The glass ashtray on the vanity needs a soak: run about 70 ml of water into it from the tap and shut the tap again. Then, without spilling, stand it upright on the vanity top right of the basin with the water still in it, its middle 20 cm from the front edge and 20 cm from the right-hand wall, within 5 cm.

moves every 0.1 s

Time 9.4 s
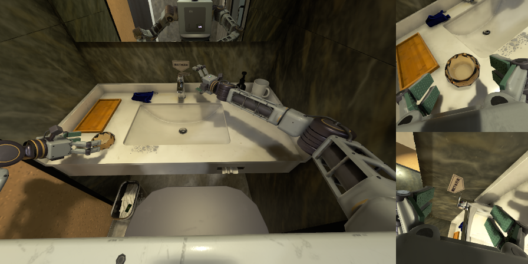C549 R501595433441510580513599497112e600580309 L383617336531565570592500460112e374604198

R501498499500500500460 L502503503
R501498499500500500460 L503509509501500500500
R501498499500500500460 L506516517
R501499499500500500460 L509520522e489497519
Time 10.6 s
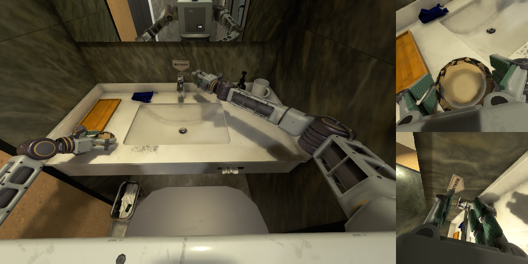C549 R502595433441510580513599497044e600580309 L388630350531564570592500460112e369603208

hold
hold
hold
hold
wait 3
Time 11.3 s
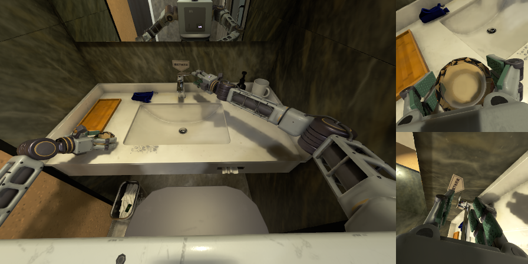C549 R502595434441510580513599497044e600580309 L388630350530564571592500461103e369603208

R502497498
R502496497
hold
hold
hold
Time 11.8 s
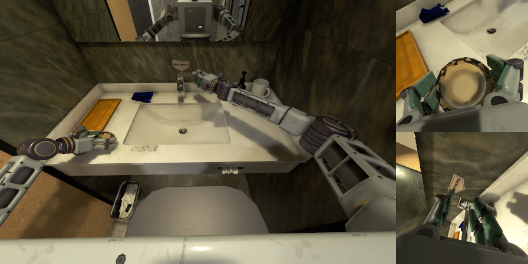C549 R502594433441510580513599497044e601579309 L388630350530564571592500461103e369603208

L502492500
L506485502
L516478510
L527476517
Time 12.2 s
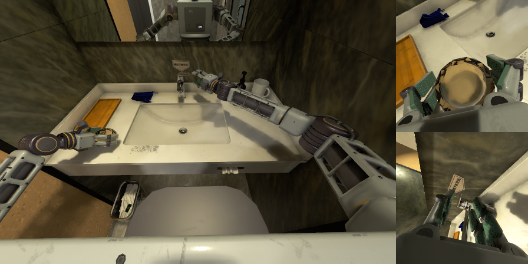C549 R502594433441510580513599497044e601579309 L393624353530564571592500461103e368602211

L534482522
L538491524e486486536
L537497523501501500500e487484536
L533497520
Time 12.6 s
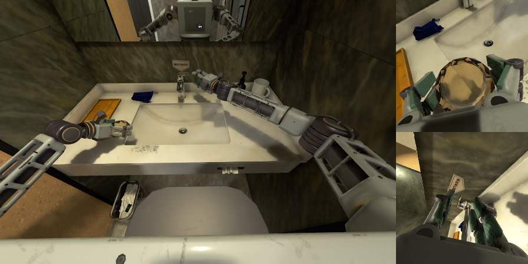C549 R502594433441510580513599497044e601579309 L408622363530564571592500461103e362597225

L530497518
L530497518e511517532
L533497520500500500500e519526534
L535497522
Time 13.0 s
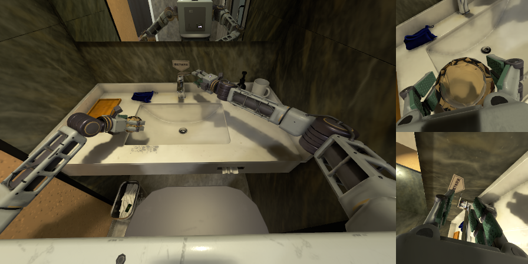C549 R502594433441510580513599497044e601579309 L421622372530564570592500461103e366602237

L539497526
L544498528
L548498530
R501498499500500500486 L548499530
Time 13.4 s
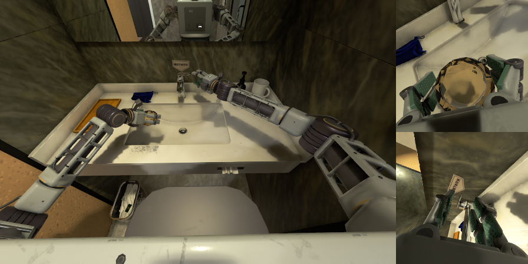C549 R502594433441510580513599497044e601579309 L440623385530564570592500461103e377612255

R499498501 L548499531
R495499505 L548499531
R490500512 L548499530
R485500518 L547500530
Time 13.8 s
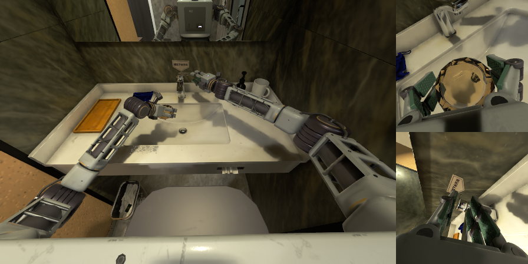C549 R498595437441510580513599497030e596579310 L459624399530565570592500461103e393616272

R484500519501500501500 L543499535
R486500516 L537498540
R489500513500500500500 L528497539
R490498512 L520497533
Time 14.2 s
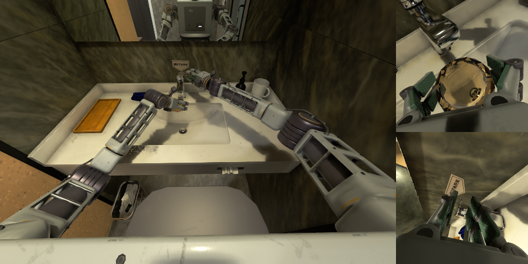C549 R492595444441509580513599498030e584578314 L473625415530565570592500461103e409614286

R492499511 L512496525
R493499508 L508497517
R496497504 L505497509
R499498500
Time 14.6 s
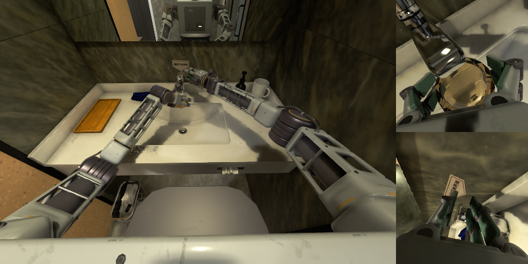C549 R490596448441510580513599498030e577577315 L477625422530564570592500461103e416610292

L500497499
R501498498500500500470
hold
hold
hold
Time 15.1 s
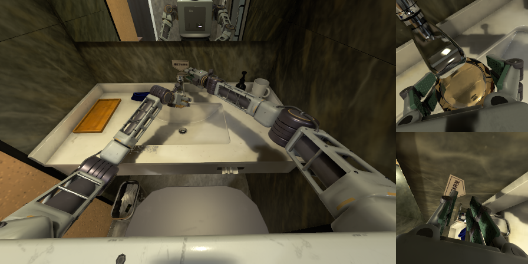C549 R490596448441510580513599497030e576577315 L477625422530564570592500461103e416610293

hold
hold
hold
hold
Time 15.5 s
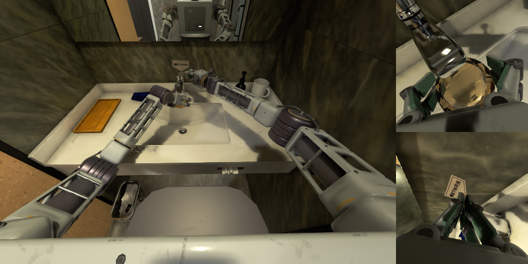C549 R490595448441509580512599498005e576576316 L477625422530564570592500461103e416610293

R501501498
hold
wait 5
L499497499
hold
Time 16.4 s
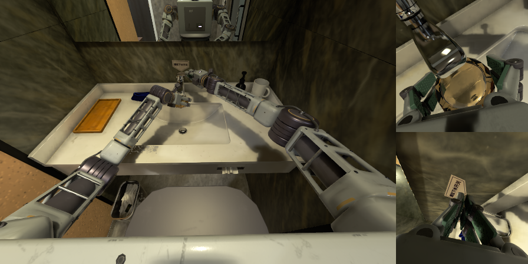C549 R490595448441509580512599498005e576576316 L476625423530564570592500461103e416610293

hold
hold
R499498498499500496500
R498496498499500492500
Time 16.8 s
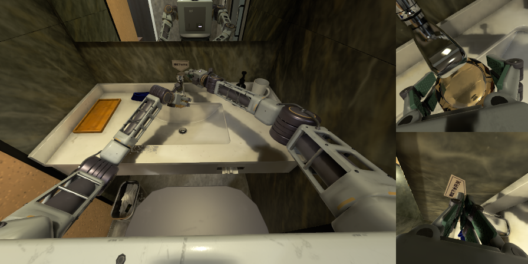C549 R489595448441512580516599497005e576574316 L476625423530564570592500461103e416610293

R497494498498500490500
R497494498498500490500 L500498498
R498495498500500493500
hold
